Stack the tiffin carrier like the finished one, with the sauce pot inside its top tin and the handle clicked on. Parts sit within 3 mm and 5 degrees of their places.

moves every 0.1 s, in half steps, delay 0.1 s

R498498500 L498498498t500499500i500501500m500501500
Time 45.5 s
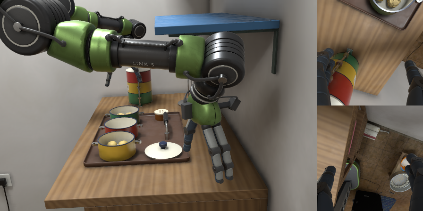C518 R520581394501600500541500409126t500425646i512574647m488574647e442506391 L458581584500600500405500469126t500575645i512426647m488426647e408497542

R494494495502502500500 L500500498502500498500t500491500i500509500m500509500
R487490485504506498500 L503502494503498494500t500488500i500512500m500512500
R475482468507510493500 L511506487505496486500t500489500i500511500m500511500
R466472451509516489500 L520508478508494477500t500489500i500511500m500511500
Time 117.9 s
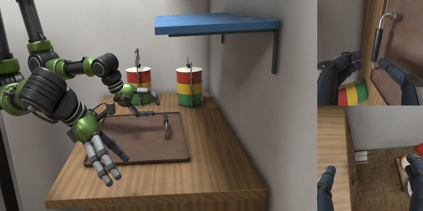C518 R472588403557579479493479402126t500425646i512574647m488574647e386555464 L490593520588547501453588497030t500524646i512478646m488476647e378554569

L493506491502502500500
hold
L498498502
hold
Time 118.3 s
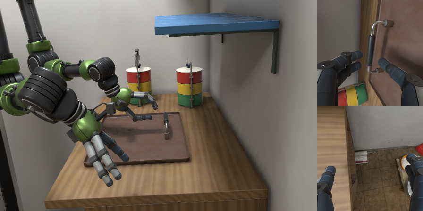C518 R472588403557579479493479402126t500425646i512574647m488574647e386555464 L489595517588547500453588500030t500524646i512478646m488476647e378554568

hold
L506504501
L516510503
L530518501
L540522503
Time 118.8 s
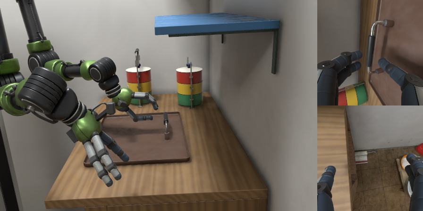C518 R472588403557579479493479402126t500425646i512574647m488574647e386555464 L490596517588547500453588500030t500524646i512478646m488476647e379554568

L542522500
L538520501
L532516501
L524512502
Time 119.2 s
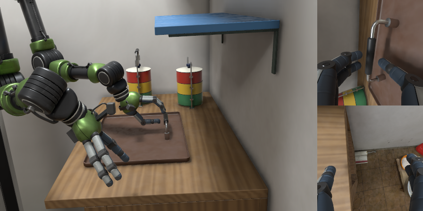C518 R472588403557579479493479402126t500425646i512574647m488574647e386555464 L497600517588547500453588500030t500524646i512478646m488476647e384553565

L514506503
L506504501
hold
Lt500495500i500504500m500505500
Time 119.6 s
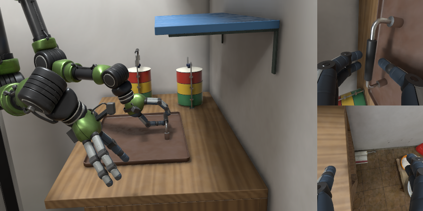C518 R472588403557579479493479402126t500425646i512574647m488574647e386555464 L500602517588547500453588500030t500524646i512478646m488476647e387552564

L498498502t500494500i500505500
Lt500494500m500505500
Lt500494500i500505500m500506500
Lt500494500i500505500m500505500
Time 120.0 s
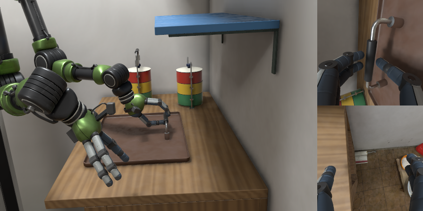C518 R472588403557579479493479402126t500425646i512574647m488574647e386555464 L501602517588547500453588500020t500519646i512481646m488481647e387552564

Lt500494500i500505500m500506500
Lt500499500i500501500m500503500
Lt500484492i500511495m500512495
Lt500470482i500523489m500524488
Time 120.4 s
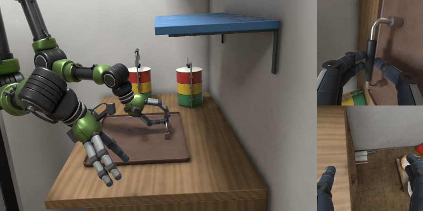C518 R472588403557579479493479402126t500425646i512574647m488574647e386555464 L501602517588547500453588500014t500515647i512484647m488484648e387552564

Lt500461472i500531483m500532482
L498494500
L496484500t500464474i500531483
L496470500t500465475m500532482
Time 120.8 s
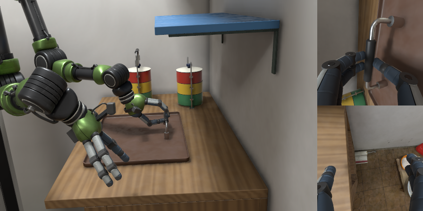C518 R472588403557579479493479402126t500425646i512574647m488574647e386555464 L501602517588547500453588500010t500512644i512485646m488485647e387552564

L496462500
L498460502
L498470502
hold
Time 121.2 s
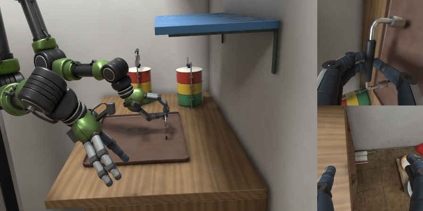C518 R472588403557579479493479402126t500425646i512574647m488574647e386555464 L500595517588547500453588500010t500512644i512485646m488485647e387552564

hold
hold
L501488510
L506476520
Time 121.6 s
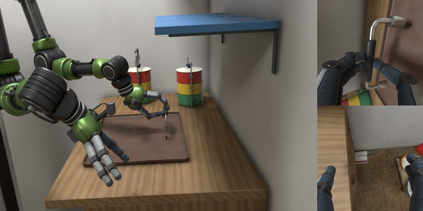C518 R472588403557579479493479402126t500425646i512574647m488574647e386555464 L501595517588547500453588500010t500512644i512485646m488485647e387552564

L513458539500500498500
L521444556t500465477i500532483
L525430576
L530422590500500496500
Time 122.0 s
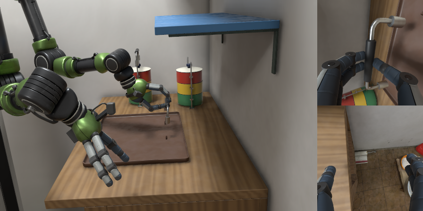C518 R472588403557579479493479402126t500425646i512574647m488574647e386555464 L503588524589546500454589500010t500512644i512485646m488485647e387552565

L530416598
L531416602501500494500
L529418604
L531422606501498494500
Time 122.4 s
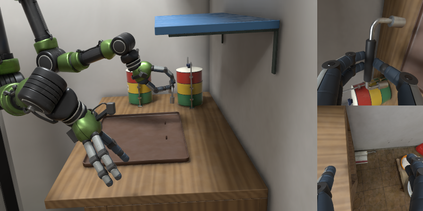C518 R472588403557579479493479402126t500425646i512574647m488574647e386555464 L509574540590545500455590500010t500512644i512485646m488485647e387552569

L533426608
L533430610499498494500
L538436613
L540442615500500496500
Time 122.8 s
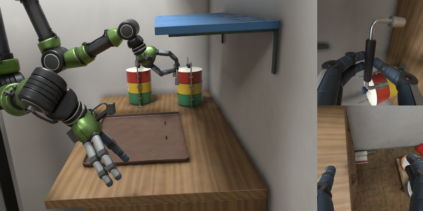C518 R472588403557579479493479402126t500425646i512574647m488574647e386555464 L515561558591542500458591500010t500512644i512485646m488485647e391552572

L544446617502500496500
L546450616502500496500t500466477i500532482m500533481
L548454616
L548456616500498496500
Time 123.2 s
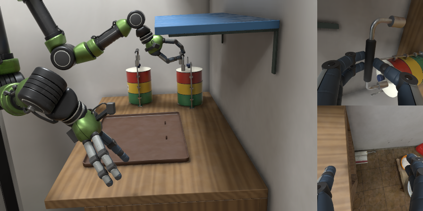C518 R472588403557579479493479402126t500425646i512574647m488574647e386555464 L523552578592540500460592500010t500512644i512485646m488485646e399549577

L543460607
L536468591
L526484566
L516498543
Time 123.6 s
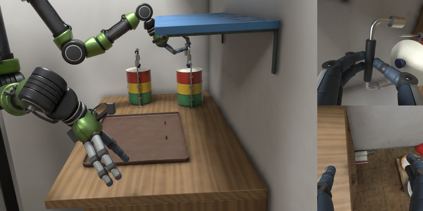C518 R472587403557579479493479402126t500425646i512574647m488574647e386555464 L531546596592539500461592500010t500512644i512485646m488485646e408545583

L506504522
hold
hold
hold
L496504500502500498500t500466479
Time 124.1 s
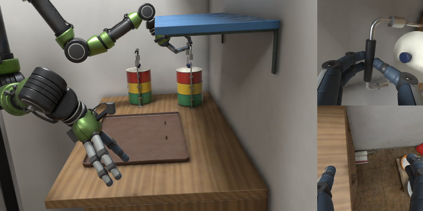C518 R472587403557579479493479402126t500425646i512574647m488574647e386555464 L532547600592539500461592500010t500512644i512485646m488485646e410544586

L496510500
L496516500
L496518500
L496518500
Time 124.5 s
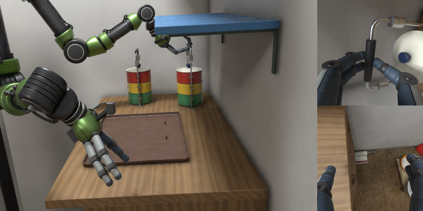C518 R472588403557579479493479402126t500425646i512574647m488574647e386555464 L532548600592538501462592501010t500512644i512485646m488485646e409544585

L498516500
L498512500
hold
hold
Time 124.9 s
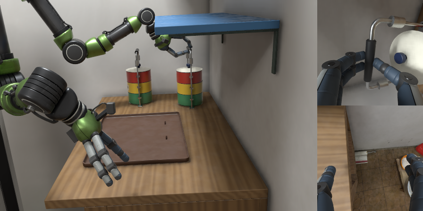C518 R472587403557579479493479402126t500425646i512574647m488574647e386555464 L532552600592538501462592501010t500512644i512485646m488485646e408545585

hold
L498504502
L496510502
L496516502
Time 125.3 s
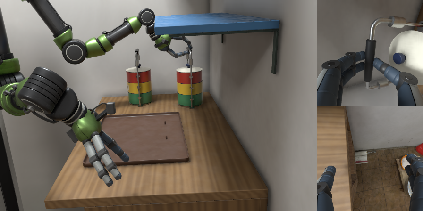C518 R472587403557579479493479402126t500425646i512574647m488574647e386555464 L532552600592538501462592501010t500512644i512485646m488485646e408545585

L496518500
L496524500t500467479i500533481m500534480
L496528500498500502500
hold
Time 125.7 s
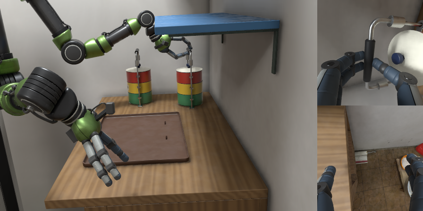C518 R472587403557579479493479402126t500425646i512574647m488574647e386555464 L532553600593537501463593501010t500510644i512484646m488484647e407545585

Lt500466476i500533483m500533482
L498520502
L498512502
L498506502
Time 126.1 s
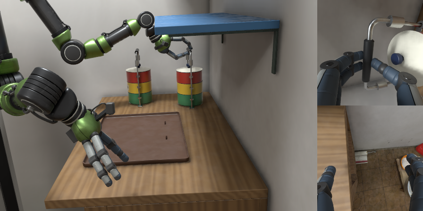C518 R472588403557579479493479402126t500425646i512574647m488574647e387555464 L532554600593536501464593500009t500509643i512482646m488482647e406546585

L498498502
L498494502
L498490500
L496490500
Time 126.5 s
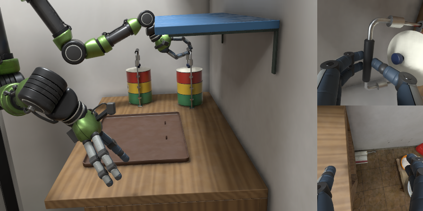C518 R472588403557579479493479402126t500425646i512574647m488574647e387555464 L532553600593538500462593500009t500509643i512483646m488483647e407545585

L496492500
hold
hold
hold
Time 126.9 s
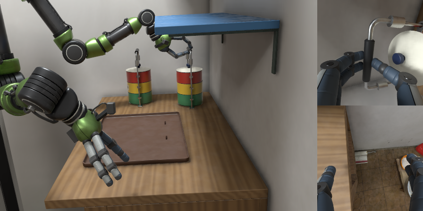C518 R472587403557579479493479402126t500425646i512574647m488574647e386555464 L532553600592538500462592500009t500509643i512483646m488483647e407545585

L496504500
L494512501500500498500
L494520501502500496500
L494524501
L496528502500500496500
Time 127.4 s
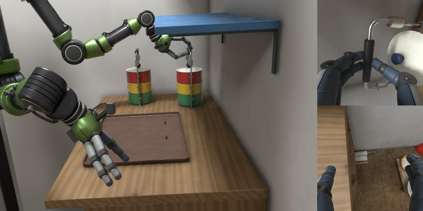C518 R472587403557579479493479402126t500425646i512574647m488574647e386555464 L532554600593537500463593500009t500509643i512483646m488483647e406546585

L496532502
L496532502
L496530502500500504500
L496522502
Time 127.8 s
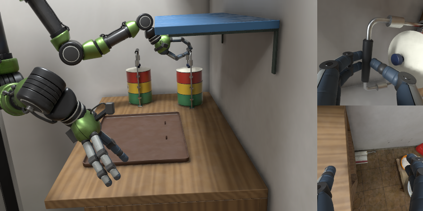C518 R472587403557579479493479402126t500425646i512574647m488574647e387555464 L532555599594533500467594500009t500507642i512480647m488481647e405546585

L496514502t500470479m500537482
L496506500
L496498500
L496492500
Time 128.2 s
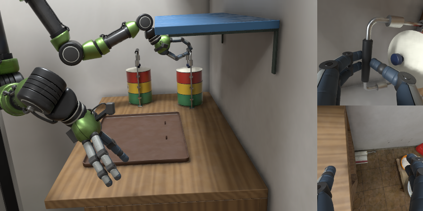C518 R472588403557579479493479402126t500425646i512574647m488574647e387555464 L532555600594533501467594501009t500507642i512480647m488481647e404547585

L496488500
L496488500t500468477m500535483
Li500533483m500534483
hold
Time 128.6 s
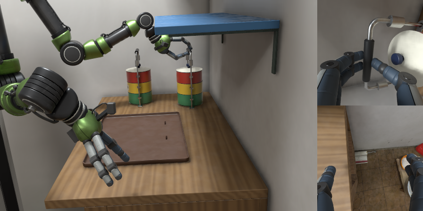C518 R472588403557579479493479402126t500425646i512574647m488574647e386555464 L532554600594535500465594500009t500510643i512483647m488483647e405546585

hold
L496494500
L496498500t500473483i500525489m500525489
Lt500490495i500509497m500509497
Lt500501500i500499500m500499500
Lt500502500i500498500m500498500
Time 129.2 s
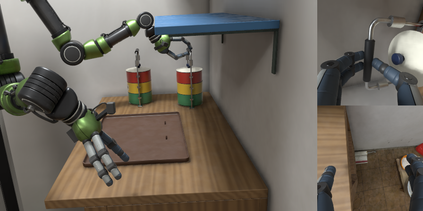C518 R472587403557579479493479402126t500425646i512574647m488574647e386555464 L532554600594535501465594501011t500511644i512483647m488483647e405546585

Lt500502500i500496500m500496500
Lt500503500i500496500m500496500
Lt500509501i500495500m500495500
Lt500510501i500498500m500497500
